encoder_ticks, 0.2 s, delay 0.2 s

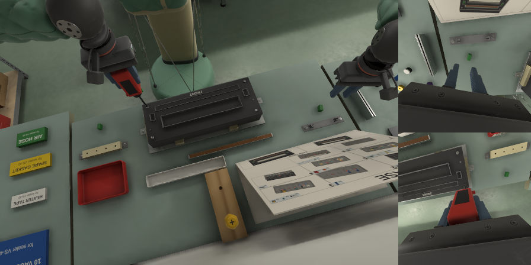R joints 98 30 -86 113 -81 95 -111, 655 10 226, 0 0 -100, 25 -97 0, 42. L joints 118 82 -121 104 93 -86 16, 660 636 104, 0 0 -100, -8 -100 0, 28. Torso joints 569. Camera 975 241 665, -34 -7 -94, 1 100 -8
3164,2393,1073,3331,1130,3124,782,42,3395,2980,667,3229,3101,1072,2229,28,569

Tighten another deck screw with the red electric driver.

3162,2395,1077,3333,1132,3126,752,32,3396,2981,667,3231,3100,1071,2230,28,569
